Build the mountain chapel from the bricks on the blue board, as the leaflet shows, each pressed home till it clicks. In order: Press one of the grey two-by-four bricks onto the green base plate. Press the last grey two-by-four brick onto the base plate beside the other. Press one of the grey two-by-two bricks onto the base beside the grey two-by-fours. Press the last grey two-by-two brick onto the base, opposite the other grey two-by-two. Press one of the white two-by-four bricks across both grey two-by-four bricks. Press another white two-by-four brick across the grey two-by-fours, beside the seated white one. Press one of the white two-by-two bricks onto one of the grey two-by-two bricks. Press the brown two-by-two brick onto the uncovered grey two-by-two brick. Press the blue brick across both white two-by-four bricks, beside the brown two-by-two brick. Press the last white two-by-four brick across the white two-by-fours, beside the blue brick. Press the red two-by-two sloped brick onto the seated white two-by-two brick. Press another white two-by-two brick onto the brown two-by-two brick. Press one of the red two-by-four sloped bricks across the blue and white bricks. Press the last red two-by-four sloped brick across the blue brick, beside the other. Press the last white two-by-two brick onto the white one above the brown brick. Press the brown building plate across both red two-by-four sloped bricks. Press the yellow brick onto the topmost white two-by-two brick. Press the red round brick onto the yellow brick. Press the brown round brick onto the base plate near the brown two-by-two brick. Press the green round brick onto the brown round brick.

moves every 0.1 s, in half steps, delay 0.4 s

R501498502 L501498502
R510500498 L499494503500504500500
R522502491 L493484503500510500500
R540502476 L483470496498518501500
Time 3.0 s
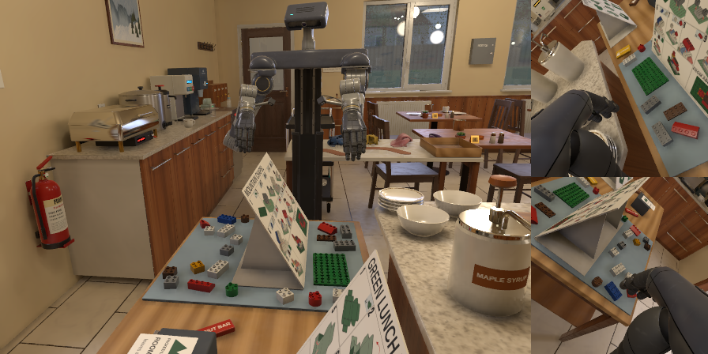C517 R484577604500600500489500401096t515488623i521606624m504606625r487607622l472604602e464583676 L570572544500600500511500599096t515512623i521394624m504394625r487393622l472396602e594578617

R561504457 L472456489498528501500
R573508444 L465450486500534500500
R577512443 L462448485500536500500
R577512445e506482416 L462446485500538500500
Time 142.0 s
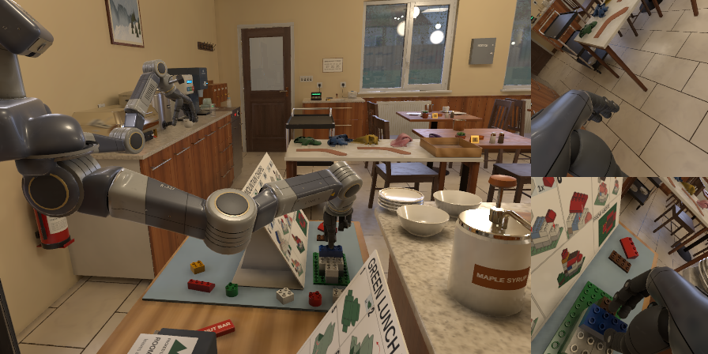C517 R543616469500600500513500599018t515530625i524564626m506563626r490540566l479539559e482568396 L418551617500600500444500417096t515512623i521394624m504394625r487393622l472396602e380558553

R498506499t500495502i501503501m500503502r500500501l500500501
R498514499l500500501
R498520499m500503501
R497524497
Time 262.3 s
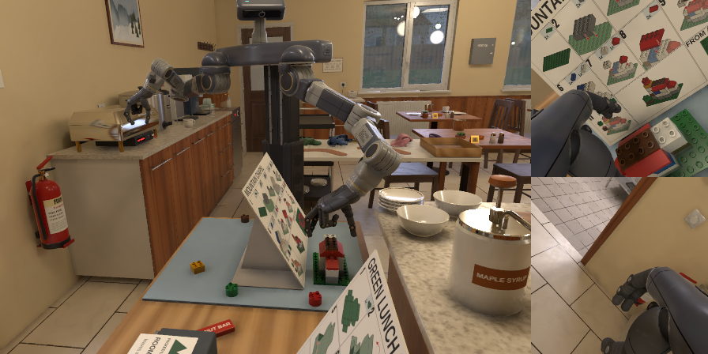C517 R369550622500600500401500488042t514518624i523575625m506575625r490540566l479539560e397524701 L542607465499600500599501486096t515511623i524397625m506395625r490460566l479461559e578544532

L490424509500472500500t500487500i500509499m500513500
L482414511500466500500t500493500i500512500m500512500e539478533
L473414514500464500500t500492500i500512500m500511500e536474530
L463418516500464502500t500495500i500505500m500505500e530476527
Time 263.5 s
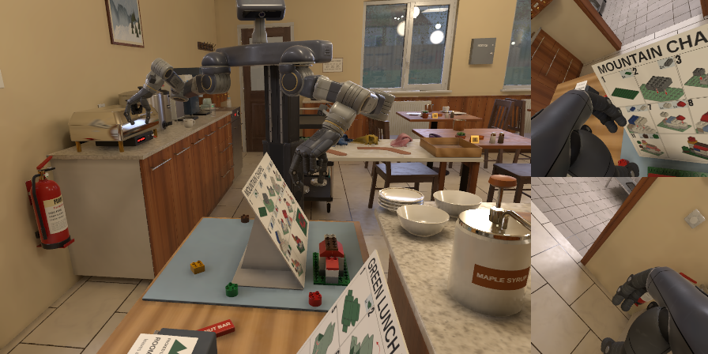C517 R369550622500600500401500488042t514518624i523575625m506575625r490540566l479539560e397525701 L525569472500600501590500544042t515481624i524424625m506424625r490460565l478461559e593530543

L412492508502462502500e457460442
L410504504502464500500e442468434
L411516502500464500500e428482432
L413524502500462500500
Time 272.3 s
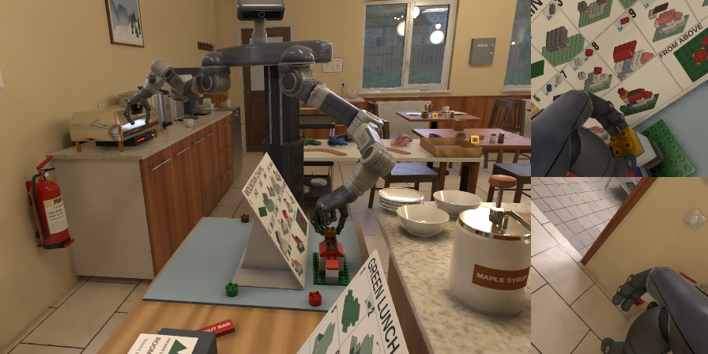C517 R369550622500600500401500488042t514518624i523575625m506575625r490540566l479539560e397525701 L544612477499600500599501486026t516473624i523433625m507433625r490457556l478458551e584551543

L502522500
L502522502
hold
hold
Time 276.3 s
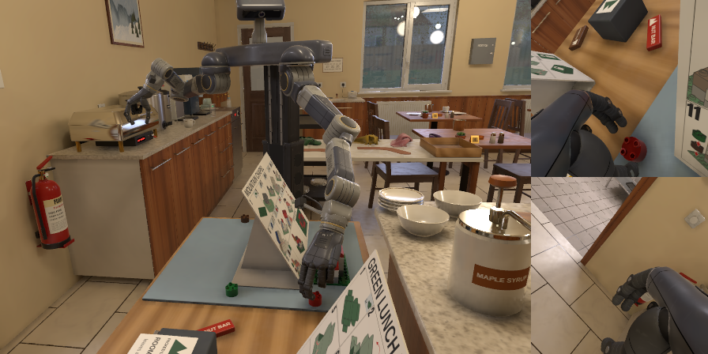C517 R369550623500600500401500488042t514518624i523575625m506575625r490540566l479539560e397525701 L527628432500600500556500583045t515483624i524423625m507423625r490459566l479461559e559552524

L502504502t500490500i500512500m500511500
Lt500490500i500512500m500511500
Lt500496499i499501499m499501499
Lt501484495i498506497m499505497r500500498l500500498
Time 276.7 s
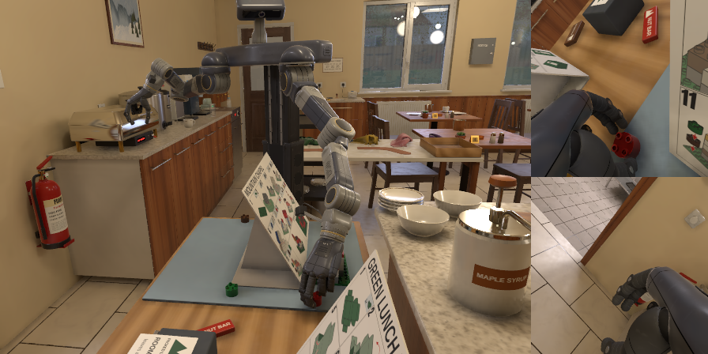C517 R369550622500600500401500488042t514518624i523575625m506575625r490540566l479539560e397525701 L527633432500600500556500583038t515479624i524426625m507426625r490459566l479461559e555554523

Lt503472489i498511495m499511494r500500497l501500497
Lt503471489i498514496m500513495
L500498502t503471489i498517495m500515494r500500497l501499497
Lr500500497e491510505
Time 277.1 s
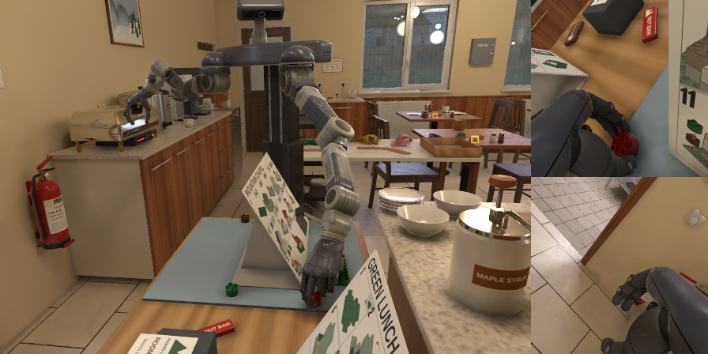C517 R369550623500600500401500488042t514518624i523575625m506575625r490540566l479539560e397525701 L527633432500600500556500583026t515474624i523433625m506432625r490459565l479461559e555554523

Ll500500498e487518508
Lr500500497l500500498
Le485514506
Lr500499497l500499498e481518507
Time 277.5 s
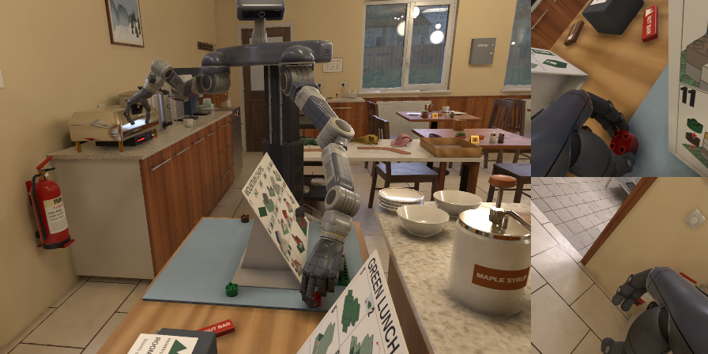C517 R369550622500600500401500488042t514518624i523575625m506575625r490540566l479539560e397525701 L527633432500600500556500583024t515472624i524433625m506433624r490459562l479460556e555554523

Le483514505
Le485510504
Lr499499498l500499499
hold
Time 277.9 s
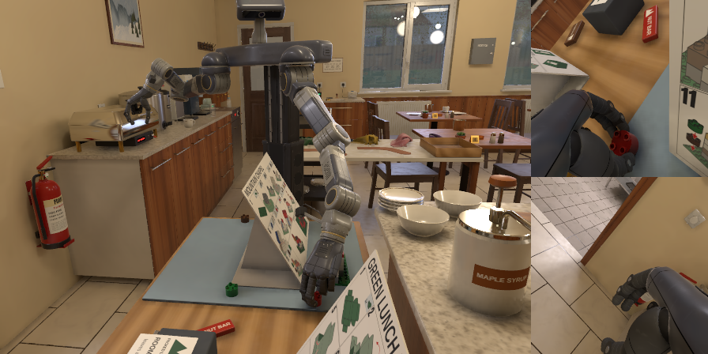C517 R369550622500600500401500488042t514518624i523575625m506575625r490540566l479539560e397525701 L527633432500600500556500583024t515472624i524433625m507433624r490459559l479460553e552557525

hold
L502482502
L502462502500502500500
L503434509500506500500
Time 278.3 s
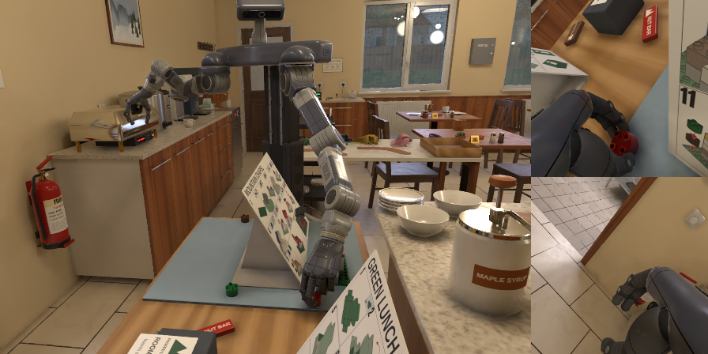C517 R369550622500600500401500488042t514518624i523575625m506575625r490540566l479539560e397525701 L527633432500600500556500583024t515472624i524433625m507433624r490458557l478459552e550560526

L507414519500510500500
L516418541500514500500
L524432565500514500500
L530448580502514500500
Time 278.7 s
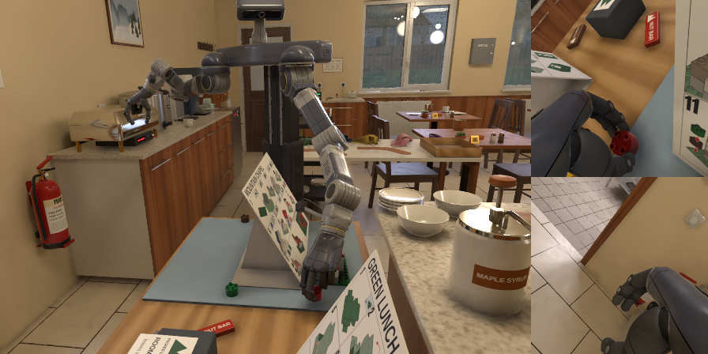C517 R369550622500600500401500488042t514518624i523575625m506575625r490540566l479539560e397525701 L527628432500600500557500582024t515472624i524433625m507433624r490458556l478459551e552560527

L533456586502514500500
L534462591502514502500
L534466591502516500500e526522565
L534470591502516500500e522518562
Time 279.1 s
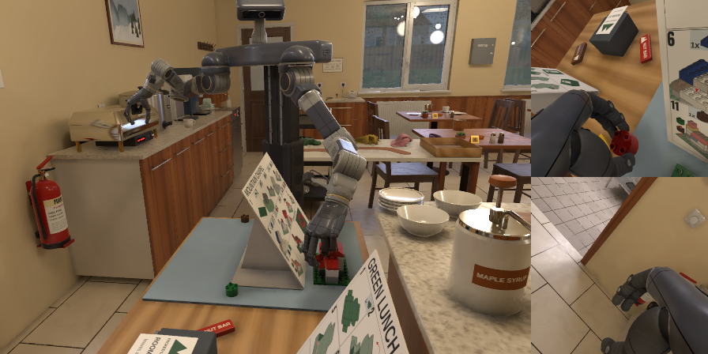C517 R369550623500600500401500488042t514518624i523575625m506575625r490540566l479539560e397525701 L532610445501600499566500575024t515472624i524433625m507433624r490458556l478459551e564565539

L532476588502514500500e512520561
L526490575502512500500e498524552
L521504558502510500500e480528537
L513514534502508500500e474522520
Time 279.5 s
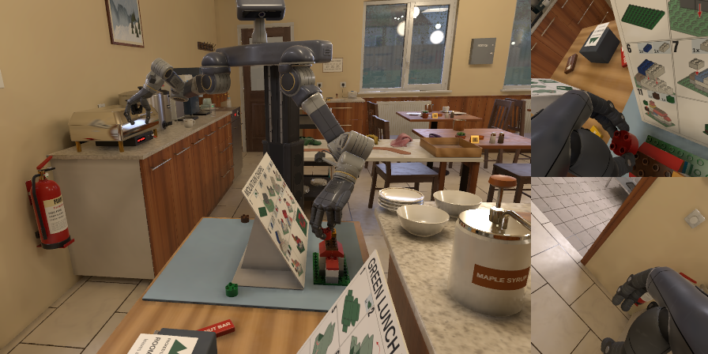C517 R369550623500600500401500488042t514518624i523575625m506575625r490540566l479539560e397524701 L539602464501600499573500568024t515472624i524433625m507433624r490458556l478459551e569571554

L506518513e481512507
L501512504502502500500
L502504502
hold
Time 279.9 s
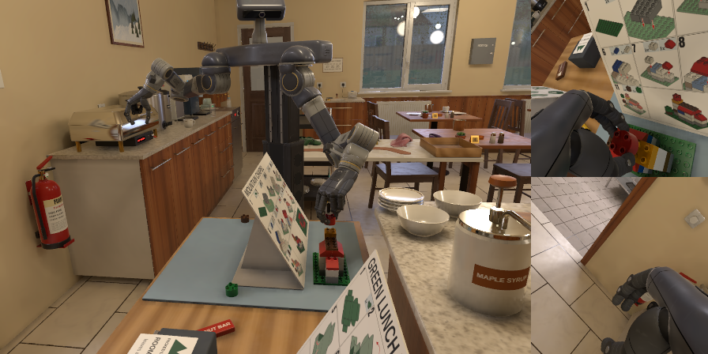C517 R369550623500600500401500488042t514518624i523575625m506575625r490540566l479539560e397525701 L544602477501600499578500562024t515472624i524433625m507433624r490458556l478459551e566577563

hold
L504504503500502500500
L504508503500506500500e490504498
L504508503e484508497
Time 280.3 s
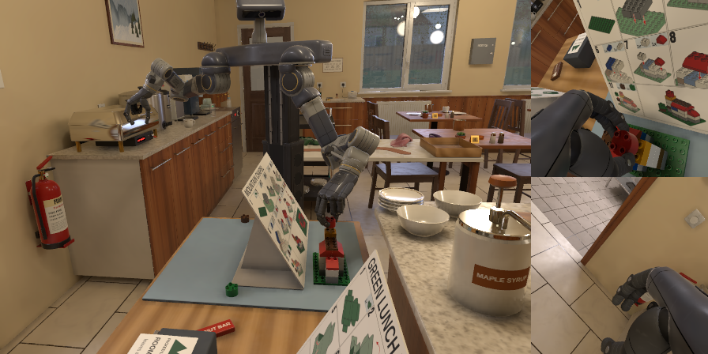C517 R369550622500600500401500488042t514518624i523575625m506575625r490540566l479539560e397525701 L544604477500600500579500562024t515472624i524433625m507433624r490458556l478459551e565577563

L502508502e486506500
L502506502e492504501
L502504502
L502504502
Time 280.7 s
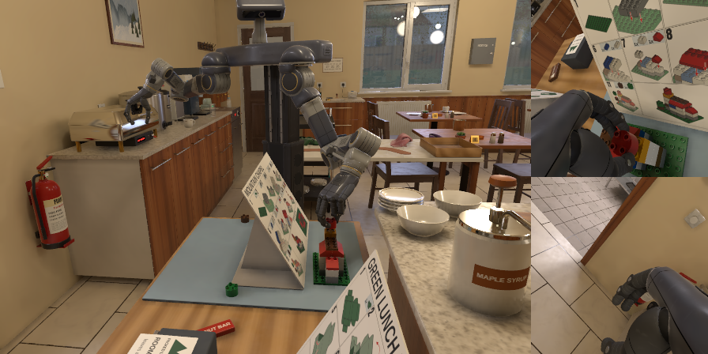C517 R369550623500600500401500488042t514518624i523575625m506575625r490540566l479539560e397525701 L544605477500600500580500560024t515472624i524433625m507433624r490458556l478459551e564578563

L502504500
L500508500
L500516502
L500522502
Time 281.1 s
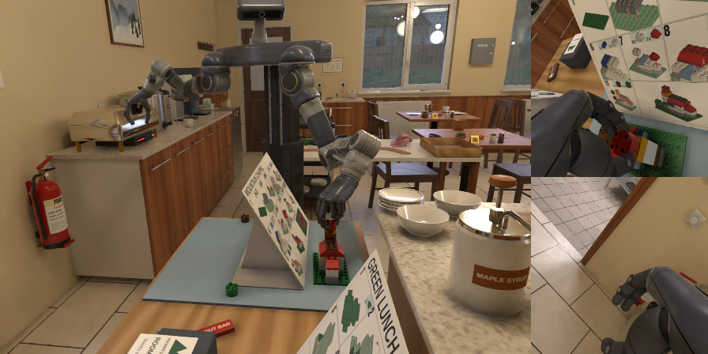C517 R369550623500600500401500488042t514518624i523575625m506575625r490540566l479539560e397525701 L545607478500600500580499560024t515472624i524433625m507433624r490458556l478459551e562579563

L502526500m499513496r500499500
L500526500
hold
hold
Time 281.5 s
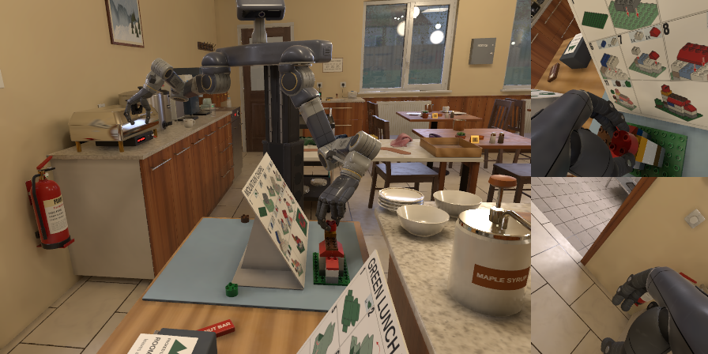C517 R369550623500600500401500488042t514518624i523575625m506575625r490540566l479539560e397524701 L545608478500600499580500560024t515472624i524434625m506434624r490458556l478459551e562579563

L500514500
L500506500
L500504500
L500502500
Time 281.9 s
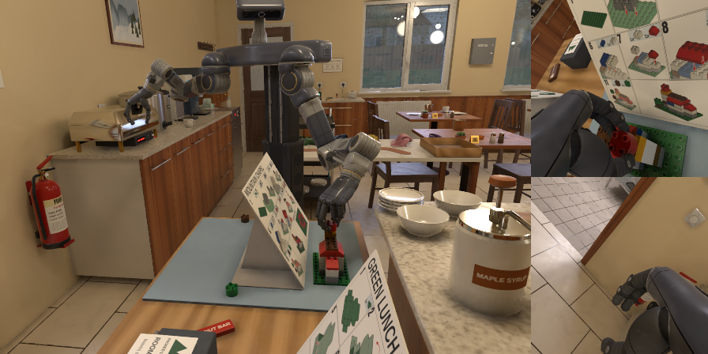C517 R369551623500600500401500488042t514518624i523575625m506575625r490540566l479539560e397525701 L545608478500600499580501560024t515473624i524435625m506434624r490457556l478459551e561579563

hold
hold
L500500500
hold
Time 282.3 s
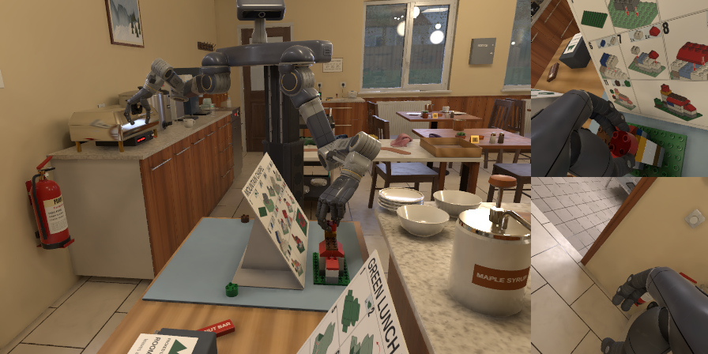C517 R369550623500600500401500488042t514518624i523575625m506575625r490540566l479539560e397525701 L545608478500600500580500560024t515473624i524434625m506434624r490457556l478459551e562579563

L498500500505500493500m500514494
L496498497508498487500
L496500497506500491500
hold
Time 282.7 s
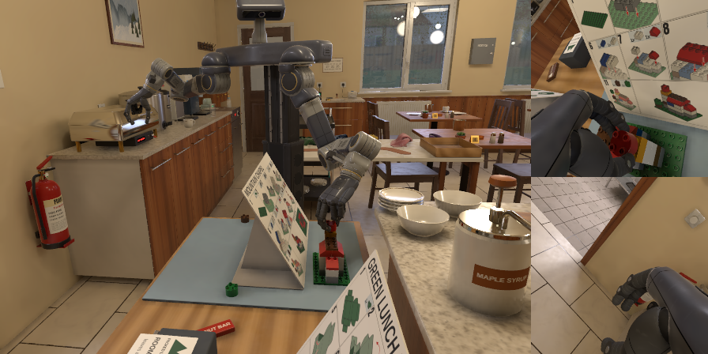C517 R369550623500600500401500488042t514518624i523575625m506575625r490540566l479539560e397525701 L544608477500600500580499560024t515472624i524434625m506434625r490457556l478459551e562579563

L502500500
hold
hold
L502502502
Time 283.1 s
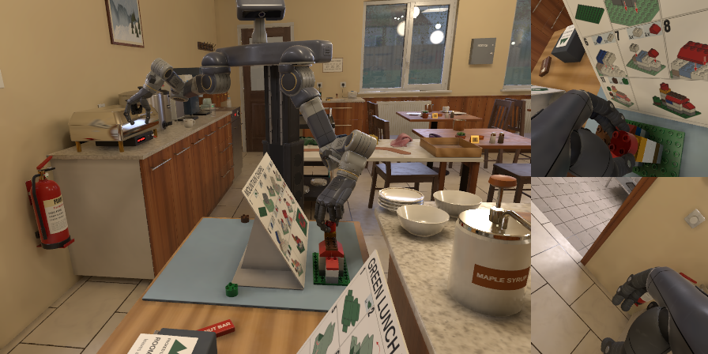C517 R369550623500600500401500488042t514518624i523575625m506575625r490540566l479539560e397525701 L544608477507600505580492560024t515473624i524434625m506434624r490457556l478459551e563578560

hold
L502504502
L502510502
L502518502
L502522502
L502524500
L502524500
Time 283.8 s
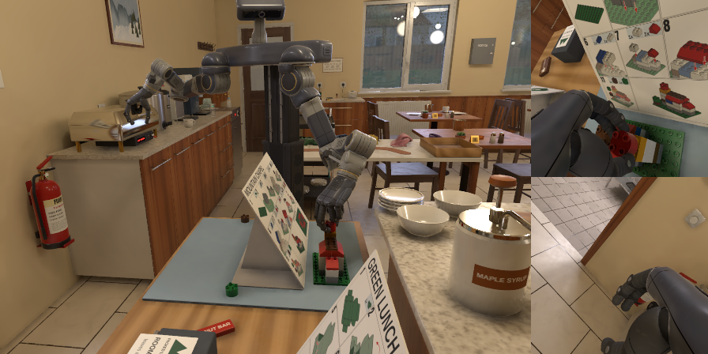C517 R369550623500600500401500488042t514518624i523575625m506575625r490540566l479539560e397525701 L544608477507600504580492560024t515473624i524434625m506434624r490457556l478459551e563578560

hold
hold
L502514502
L502506502t503476492i498511497m500509497
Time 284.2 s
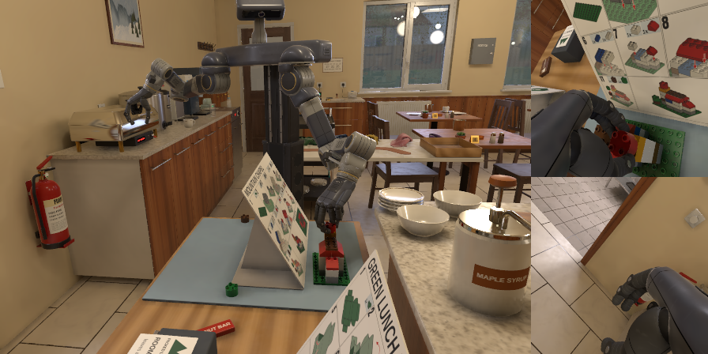C517 R369550623500600500401500488042t514518624i523575625m506575625r490540566l479539560e397524701 L544609477507600503580493560023t515473624i524435625m506435624r490457556l478459551e562578561

L502504500t501492498i499504499m500503499
L502502502t500501500i500499500m500499500
Lt500502500i500498500m500498500
R504498499t501498500i500502500m500502500 L502500502t500503500i500497500m500497500
R512496488500494500500 L502486502t500504500i500496500m500496500
